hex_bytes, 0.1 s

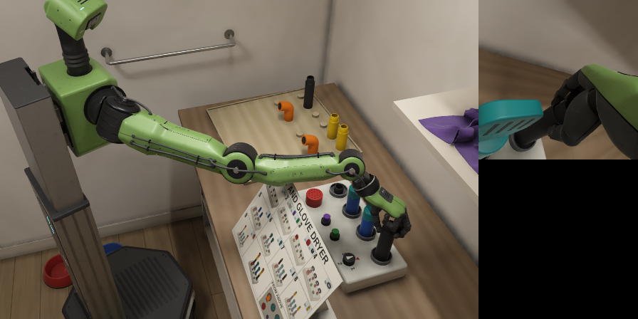R 380 1014 844, 6 98 -18, 91 -13 -39, 28, tips 12 25 123, 24 68 125, 4 69 124, -10 43 56. Base. Camera 1187, -1 67 75, 100 2 0

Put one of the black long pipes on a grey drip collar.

800800800800800800D957C26D388C81189A835800898847800800800800800800
